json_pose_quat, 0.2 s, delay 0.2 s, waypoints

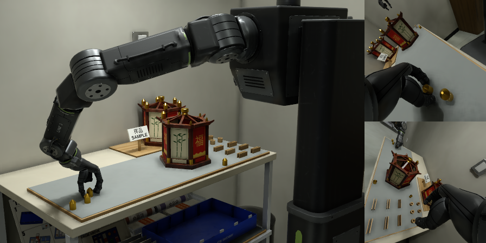R 545 -317 285, 0 0 -100, 51 86 0, 22, tips 12 16 104, 12 63 106, 5 36 62, -8 34 55, -18 33 50. L 425 409 27, 0 0 -100, -26 97 0, 34, tips 13 -17 105, 19 -63 106, 5 -63 106, -8 -34 56, -18 -33 50. Base. Camera -704 883 507, 79 -57 -22, -58 -81 0
{"right": {"position": [0.545, -0.317, 0.285], "rotation": [0.002, -0.265, -0.964, 0.001], "gripper": 0.022, "thumb": [0.012, 0.016, 0.104], "index": [0.012, 0.063, 0.106], "middle": [0.005, 0.036, 0.062], "ring": [-0.008, 0.034, 0.055], "little": [-0.018, 0.033, 0.050]}, "left": {"position": [0.425, 0.409, 0.027], "rotation": [0.001, 0.130, -0.991, 0.001], "gripper": 0.034, "thumb": [0.013, -0.017, 0.105], "index": [0.019, -0.063, 0.106], "middle": [0.005, -0.063, 0.106], "ring": [-0.008, -0.034, 0.056], "little": [-0.018, -0.033, 0.050]}, "base": [0.000, 0.000, 0.000]}

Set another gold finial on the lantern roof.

{"right": {"position": [0.545, -0.318, 0.284], "rotation": [0.002, -0.270, -0.963, -0.002], "thumb": [0.012, 0.015, 0.104], "index": [0.012, 0.062, 0.105], "ring": [-0.008, 0.033, 0.055], "little": [-0.018, 0.032, 0.050]}, "left": {"position": [0.425, 0.410, 0.028], "rotation": [0.000, 0.130, -0.991, 0.000], "gripper": 0.024, "thumb": [0.013, -0.024, 0.105], "index": [0.018, -0.060, 0.106], "middle": [0.004, -0.061, 0.106], "little": [-0.017, -0.033, 0.050]}}
